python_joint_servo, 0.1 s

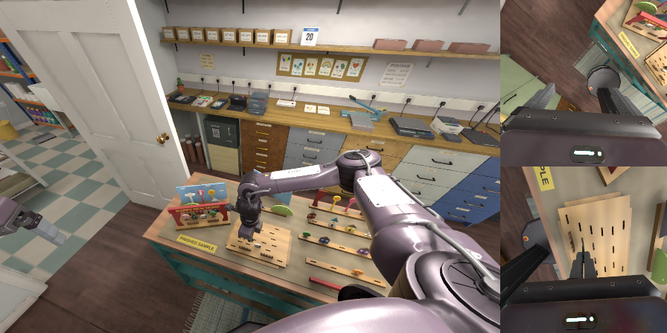R joints 74 38 -102 98 -70 -15 -78, 422 -144 107, 0 -1 -100, 72 -70 0, 2. L joints -15 135 21 113 -70 39 134, 419 345 430, 0 0 -100, -1 -100 0, 110. Torso joints 894. Base. Head -22 42. Camera 122 -17 776, 69 -29 -67, -38 -93 1
right.servo_j([1.297, 0.662, -1.786, 1.703, -1.215, -0.258, -1.353])
right.gripper.move(0.002)
left.servo_j([-0.266, 2.362, 0.361, 1.968, -1.219, 0.678, 2.343])
left.gripper.move(0.110)
torso.move(0.894)
base.move(0.000, 0.000, 0.000)
head.move(-0.388, 0.735)

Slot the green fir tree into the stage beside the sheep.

right.servo_j([1.282, 0.625, -1.806, 1.658, -1.186, -0.263, -1.440])
right.gripper.move(0.000)
left.servo_j([-0.266, 2.362, 0.362, 1.968, -1.219, 0.678, 2.344])
